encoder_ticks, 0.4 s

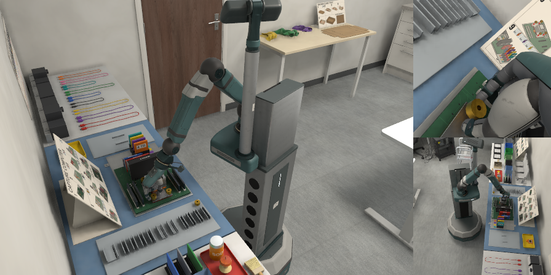R joints -80 34 115 -6 0, 137 542 51, 0 0 -100, 17 99 0, 17, tips 15 25 124, 15 69 126, 6 44 70. Torso joints 602. Base. Camera -748 1117 1064, 58 -59 -57, -72 -70 -1
1134,2436,3360,1977,2050,17,15,25,124,15,69,126,6,44,70,602,0,0,2048

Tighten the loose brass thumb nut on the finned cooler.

1116,2436,3353,1983,2047,16,15,24,124,15,69,125,6,44,73,602,0,0,2048
